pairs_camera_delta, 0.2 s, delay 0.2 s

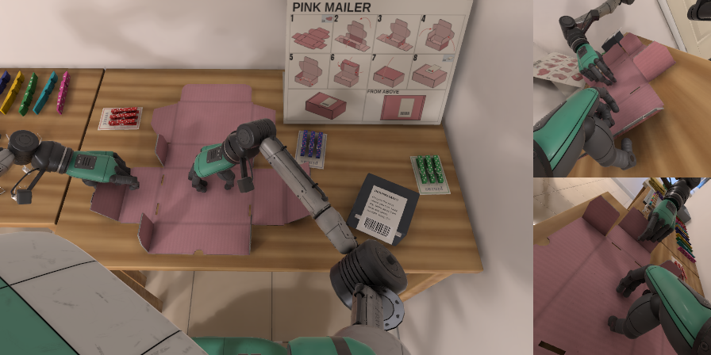R -124 19 865, 0 48 88, -100 -1 0, 41, tips 16 17 124, 24 73 125, 6 73 125, -10 40 66, -21 39 60. L -341 32 862, 28 47 84, -96 12 25, 30, tips 16 -16 107, 16 -78 108, 6 -43 75, -10 -41 66, -21 -39 60. Base. Camera 781, 0 -49 -87

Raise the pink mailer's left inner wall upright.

R: position x=+1 y=+7 z=+12 rotation rx=-0.4 ry=-0.4 rz=+0.1 grip=-15 thumb thumb_x=+0 thumb_y=+7 thumb_z=+0 index index_x=+0 index_y=-2 index_z=+0 middle middle_x=+0 middle_y=-2 middle_z=+0 ring ring_x=+0 ring_y=+1 ring_z=-2 little little_x=+0 little_y=+1 little_z=-1 | L: position x=+23 y=-13 z=-21 rotation rx=+0.1 ry=-0.4 rz=+0.2 grip=-1 thumb thumb_x=+0 thumb_y=+0 thumb_z=+0 index index_x=+0 index_y=+0 index_z=+0 middle middle_x=+0 middle_y=-1 middle_z=+0 ring ring_x=+0 ring_y=+0 ring_z=+0 little little_x=+0 little_y=+0 little_z=+0 | base forward=+0 left=+0 turn_left=+0.0
